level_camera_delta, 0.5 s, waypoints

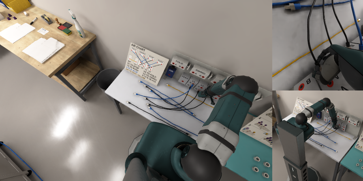R 619 942 400, 75 66 5, -62 67 41, 3, tips 15 34 106, 20 58 107, 6 46 62. Base. Camera 1846, 0 90 44, 100 0 0

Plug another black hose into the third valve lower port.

R505500509500500500497t501512494i501487492m500499500 B500500500
